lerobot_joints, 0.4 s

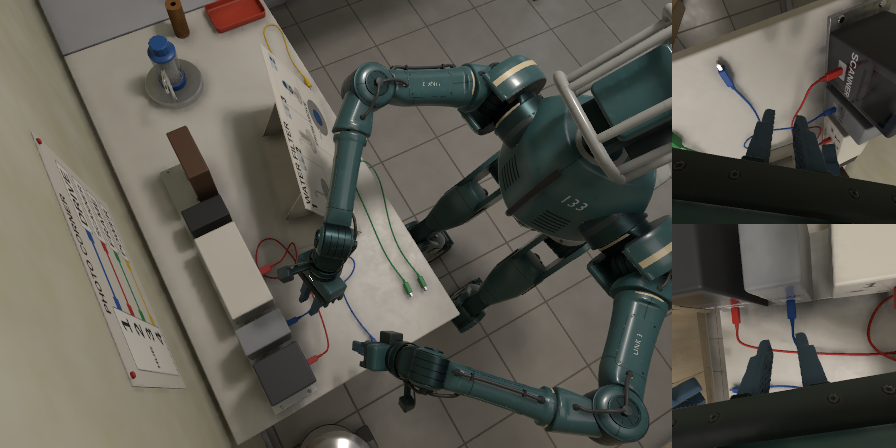R joints 107 23 -116 78 -81 51 -128, 619 -79 123, 38 22 -90, 7 -97 -21, 27. L joints 98 31 -103 84 106 -53 -75, 570 60 121, 22 -45 -86, 79 -44 43, 22. Torso joints 300. Base. Camera 731 68 1134, -24 -25 -94, -84 54 7
{"right_j1.pos": 106.6, "right_j2.pos": 22.7, "right_j3.pos": -116.0, "right_j4.pos": 77.7, "right_j5.pos": -80.9, "right_j6.pos": 50.5, "right_j7.pos": -127.5, "right_grip.pos": 24, "left_j1.pos": 98.3, "left_j2.pos": 31.4, "left_j3.pos": -103.1, "left_j4.pos": 84.0, "left_j5.pos": 106.3, "left_j6.pos": -52.7, "left_j7.pos": -75.0, "left_grip.pos": 20, "t1.pos": 299.8, "forward.pos": 0.0, "left.pos": 0.0, "turn_left.pos": 0.0}

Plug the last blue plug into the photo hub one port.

{"right_j1.pos": 105.7, "right_j2.pos": 25.3, "right_j3.pos": -113.7, "right_j4.pos": 78.6, "right_j5.pos": -78.4, "right_j6.pos": 49.6, "right_j7.pos": -131.7, "right_grip.pos": 24, "left_j1.pos": 98.8, "left_j2.pos": 26.3, "left_j3.pos": -104.6, "left_j4.pos": 78.0, "left_j5.pos": 107.1, "left_j6.pos": -57.8, "left_j7.pos": -69.8, "left_grip.pos": 20, "t1.pos": 299.8, "forward.pos": 0.0, "left.pos": -0.1, "turn_left.pos": 0.0}
